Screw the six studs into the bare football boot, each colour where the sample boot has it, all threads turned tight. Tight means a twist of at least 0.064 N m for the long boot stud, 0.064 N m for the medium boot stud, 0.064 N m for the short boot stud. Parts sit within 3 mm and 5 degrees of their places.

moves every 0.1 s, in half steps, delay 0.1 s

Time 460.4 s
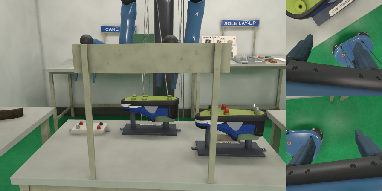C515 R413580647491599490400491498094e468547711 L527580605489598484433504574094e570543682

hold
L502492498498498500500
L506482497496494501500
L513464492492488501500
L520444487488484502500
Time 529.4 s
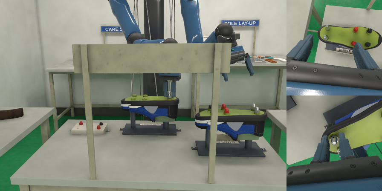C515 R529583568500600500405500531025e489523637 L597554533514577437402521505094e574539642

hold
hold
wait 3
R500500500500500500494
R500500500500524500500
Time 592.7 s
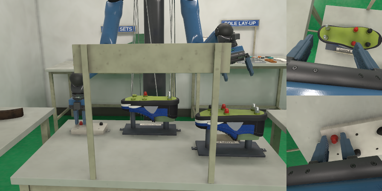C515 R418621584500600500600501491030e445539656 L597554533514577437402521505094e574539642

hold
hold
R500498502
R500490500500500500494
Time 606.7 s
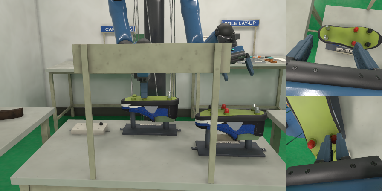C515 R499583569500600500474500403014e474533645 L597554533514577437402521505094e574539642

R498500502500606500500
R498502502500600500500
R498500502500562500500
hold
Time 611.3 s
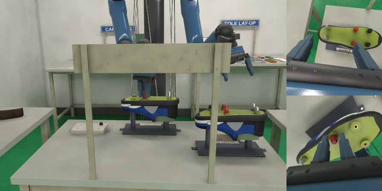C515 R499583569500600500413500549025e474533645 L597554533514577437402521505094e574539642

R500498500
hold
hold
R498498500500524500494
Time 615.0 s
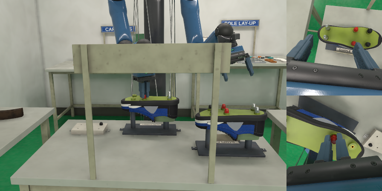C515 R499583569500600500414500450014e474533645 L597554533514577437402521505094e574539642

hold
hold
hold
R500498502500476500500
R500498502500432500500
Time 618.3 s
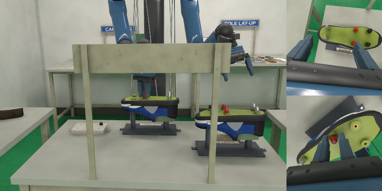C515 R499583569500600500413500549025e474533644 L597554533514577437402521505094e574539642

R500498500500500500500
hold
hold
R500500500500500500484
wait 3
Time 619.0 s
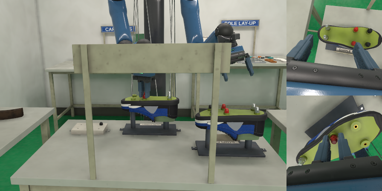C515 R499583569500600500413500549015e474533644 L597554533514577437402521505094e574539642

hold
hold
R498500502500524500494
R498500502500568500500
R500500502500596500500
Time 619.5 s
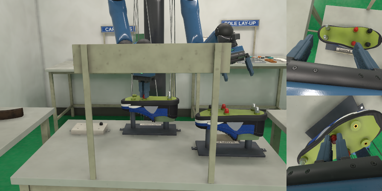C515 R499583569500600500417500555014e474533644 L597554533514577437402521505094e574539642

R500500502500604500500
R498500502500606500500
R498500502500606500500
R498500502500606500500
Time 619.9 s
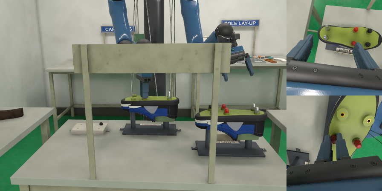C515 R499583569500600500478500597014e474533645 L597554533514577437402521505094e574539642

R498500502500606500500
R498500502500606500500
R498500502500606500500
R498500502500606502500
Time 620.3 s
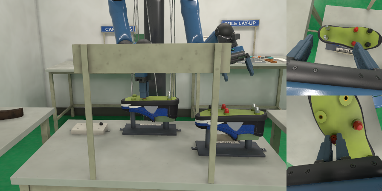C515 R499583569500600500555500584014e474533645 L597554533514577437402521505094e574539642

R498500502500606502500
R498500502500606500500
R498500502500606500500
R498500502500606500500
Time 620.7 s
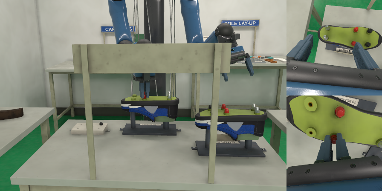C515 R499583569500600500598500518014e474533645 L597554533514577437402521505094e574539642

R500500502500606500500
R500500502500606500500
R500500502500606500500
R498500502500606500500
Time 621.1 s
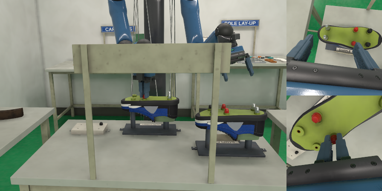C515 R499583569500600500581500442014e474533645 L597554533514577437402521505094e574539642

R498500502500606500500
R500500502500606500500
R500500502500606500500
R500500502500606500500
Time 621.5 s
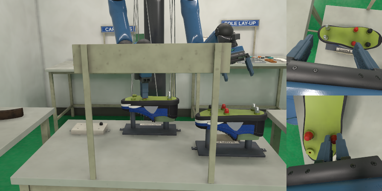C515 R499583569500600500514500401014e474533645 L597554533514577437402521505094e574539642

R500500502500606500500
R500500502500606500500
R500500502500606500500
R500500502500582500500
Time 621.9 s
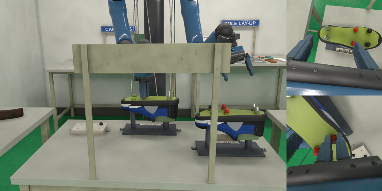C515 R499583569500600500438500421014e474533645 L597554533514577437402521505094e574539642

R500500502500538500500
hold
R500500502500500500500
hold
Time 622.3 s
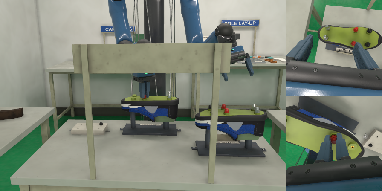C515 R499583569500600500414500449014e474533645 L597554533514577437402521505094e574539642

R500500502500500500511
hold
hold
hold
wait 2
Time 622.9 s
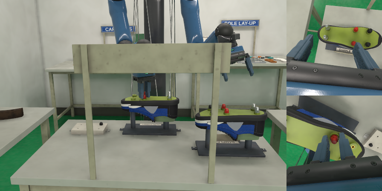C515 R499583569500600500414500449025e474533645 L597554533514577437402521505094e574539642

R500500498500474500500
R500500498500430500500
R498498500500400500500
R500498500500392500500
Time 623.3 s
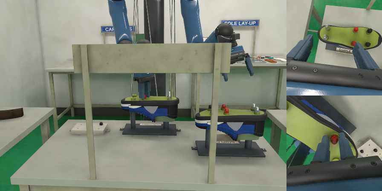C515 R499583569500600500436500423025e474533644 L597554533514577437402521505094e574539642

R500498500500390500500
R500498500500390500500
R500500502500390500500
R500500502500390500500
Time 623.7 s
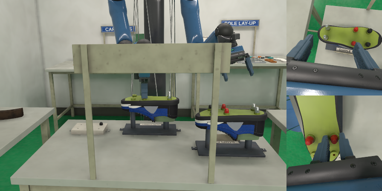C515 R499583569500600500514500401025e474533644 L597554533514577437402521505094e574539642

R500500500500390500500
R500500500500390500500
R500498500500390500500
R500498500500390500500
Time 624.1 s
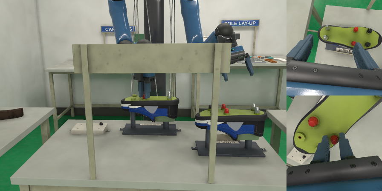C515 R499583569500600500583500444025e474533645 L597554533514577437402521505094e574539642

R498500500500390500500
R498500500500390500500
R500500502500390500500
R500500502500390500500
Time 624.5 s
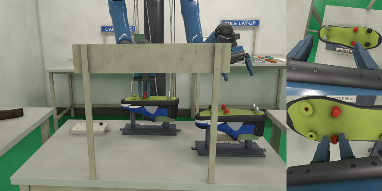C515 R499583569500600500597500524025e474533645 L597554533514577437402521505094e574539642

R500500500500390502500
R500498500500390502500
R500498500500388500500
R500500500500390500500
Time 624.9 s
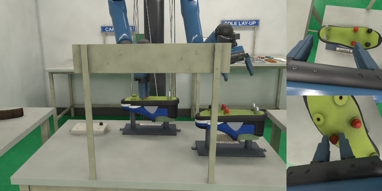C515 R499583569500600500547500588025e474533645 L597554533514577437402521505094e574539642

R500500500500414500500
R500498500500460500500
R500498502500490500500
hold
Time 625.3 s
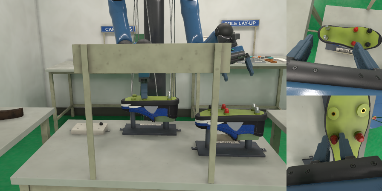C515 R499583569500600500499500600025e474533645 L597554533514577437402521505094e574539642

R500500500
R500500500500502500484
hold
hold
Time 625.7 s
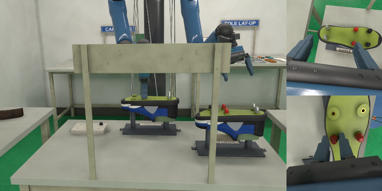C515 R499583569500600500499500600025e474533645 L597554533514577437402521505094e574539642

hold
hold
hold
R500500502500524500500
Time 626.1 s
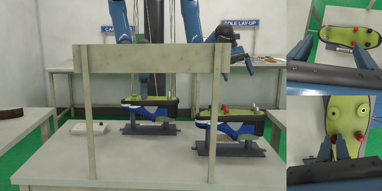C515 R499583569500600500500500600015e474533645 L597554533514577437402521505094e574539642

R500500502500568500494
R500500502500598500500
R500500502502606500500
R500500502500606500500
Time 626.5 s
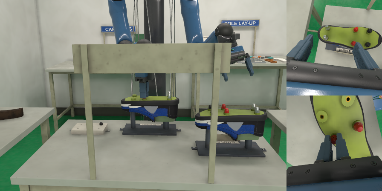C515 R499583569500600500551500586014e474533645 L597554533514577437402521505094e574539642

R500500502500608500500
R500500502500608500500
R500500502500608500500
R500500500500608500500
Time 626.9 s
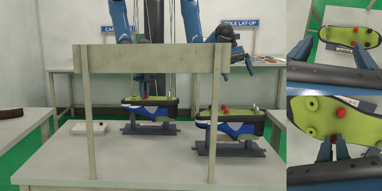C515 R499583569500600500598500522014e474533645 L597554533514577437402521505094e574539642

R500500500500608500500
R498498500500608500500
R498498500500608500500
R498498502500608500500
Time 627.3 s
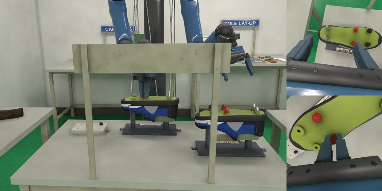C515 R499583569500600500582500443014e474533644 L597554533514577437402521505094e574539642

R500498502498608500500
R500498502500608500500
R498498502500608500500
R498498502500610500500
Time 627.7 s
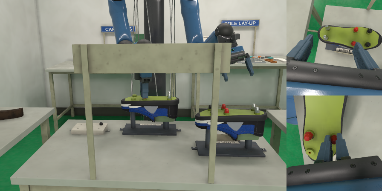C515 R499583569500600500514500401014e474533644 L597554533514577437402521505094e574539642

R498498502500608500500
R498498502500596500500
R498498502500576500500
R500498502500550500500
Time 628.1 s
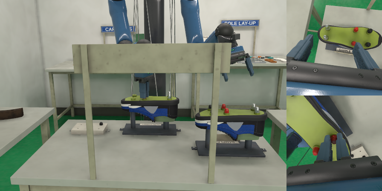C515 R499583569500600500443500418016e474533645 L597554533514577437402521505094e574539642

R500498500500522500500
hold
hold
hold
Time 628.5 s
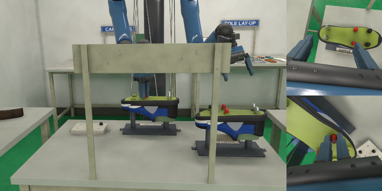C515 R499583569500600500432500427016e474533645 L597554533514577437402521505094e574539642

R502498500500502500514
hold
hold
hold
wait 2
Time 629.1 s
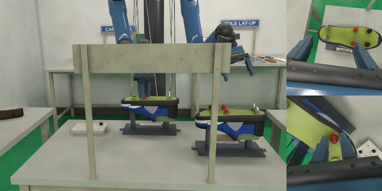C515 R499583569500600500431500428030e474533644 L597554533514577437402521505094e574539642

hold
R498492500
R498484500500496500500
R494470501500482500500
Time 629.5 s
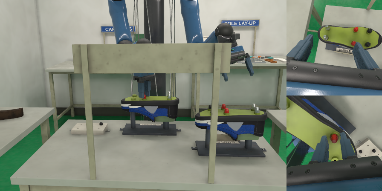C515 R499582569500600500431500427030e474533644 L597554533514577437402521505094e574539642

R484460504500464500500
R457472512500448500500
R426488518500436500500
R404498523500432500500
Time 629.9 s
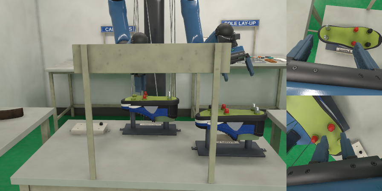C515 R493576571500600500457500410030e472534645 L597554533513577437402521505094e574539642

R398504524500434500500
R398516524500436500500
R402528523500434502500
R410546522500434502500
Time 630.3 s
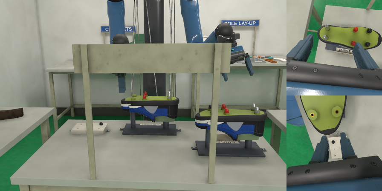C515 R470578576501600500506500400030e463538652 L597554533514577437402521505094e574539642

R420562521500432502500
R430576518500428500500
R439584514500426500500
R449582513500426502500
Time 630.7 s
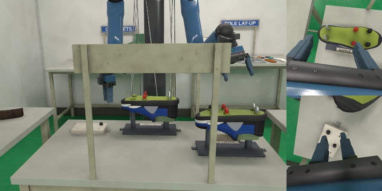C515 R453593580501600500555500417030e457541659 L597554533513577437402521505094e574539642

R457576510500424502500
R469564506500420500500
R480552505500420500500
R490534503500432500500
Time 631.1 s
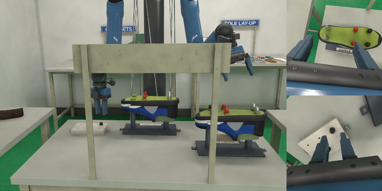C515 R445609582500600501592500462030e455542661 L597554533514577437402521505094e574539642

R496520503498450500500
R500508500498474500500
hold
hold
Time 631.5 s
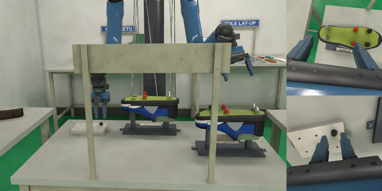C515 R444613582500600500600500491030e454542661 L597554533514577437402521505094e574539642

hold
R500508502
R500516502
R498526500500498500500
R498534500
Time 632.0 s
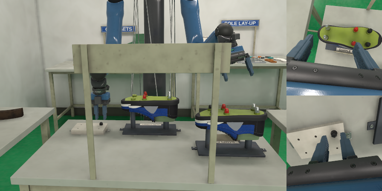C515 R444615582500600500600500491030e454542660 L597554533514577437402521505094e574539642

R500530500
R500518500
R500508500
hold
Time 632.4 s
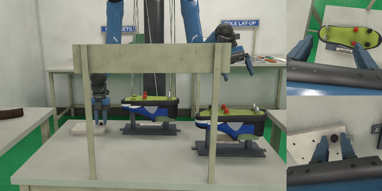C515 R444621582500600500600500492030e454541659 L597554533514577437402521505094e574539642

hold
R500498500500500500479
hold
R500500500
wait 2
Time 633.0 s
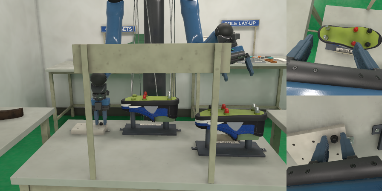C515 R444621582500600500600500492030e454541659 L597554533514577437402521505094e574539642

hold
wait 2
R500498500500500500494
R500494500
R500488500500498500500
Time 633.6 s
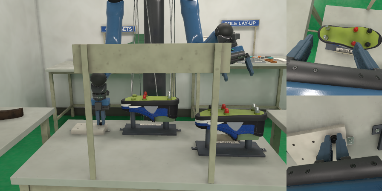C515 R444621582500600500600500492014e454541659 L597554533514577437402521505094e574539642

R500478502500482500500
R502466500500462500500
R506454501500440500500
R512444502502422500500
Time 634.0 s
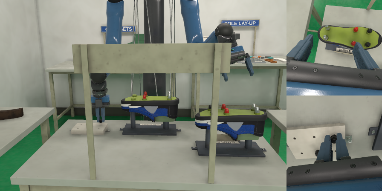C515 R444616582500600500600500506014e454542660 L597554533514577437402521505094e574539642

R520436501502414500500
R528428500500410500500
R533422502500408500500
R535420503500406500500
